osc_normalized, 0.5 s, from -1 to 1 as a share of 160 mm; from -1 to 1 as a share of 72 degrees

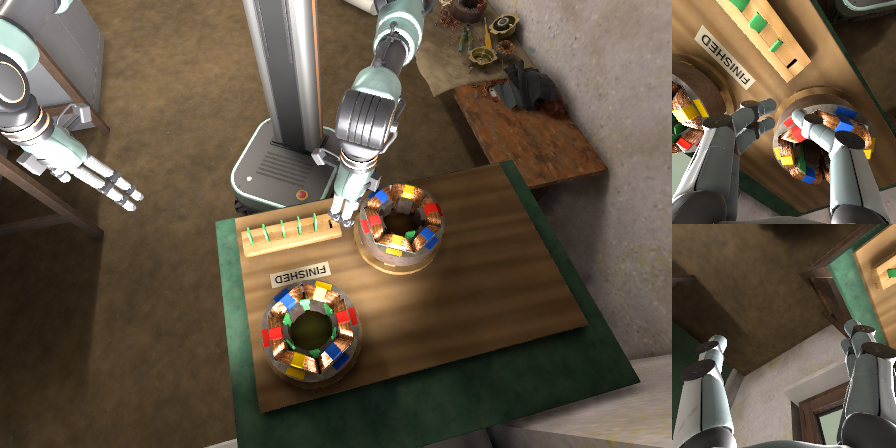R 626 -20 220, 0 0 -100, 0 100 0, 126, tips 0 -75 146, 12 74 147, -12 74 147. L 480 414 148, 8 -3 -100, -98 20 -9, 18, tips 0 18 146, 12 -17 146, -12 -17 147. Base. Camera 807 503 756, -43 -15 -89, -34 94 0

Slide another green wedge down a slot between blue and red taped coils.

[0.000, 0.000, 0.000, 0.000, 0.000, 0.000, -1.00, 0.000, 0.000, 0.000, 0.000, 0.000, 0.000, 0.000, 0.000, 0.000, 0.044, -0.388, -0.162, -0.050, 0.008, 0.001, 0.72, 0.000, 0.000, 0.000, 0.000, 0.000, 0.000, 0.000, 0.000, 0.000, 0.000, 0.000, 0.000]
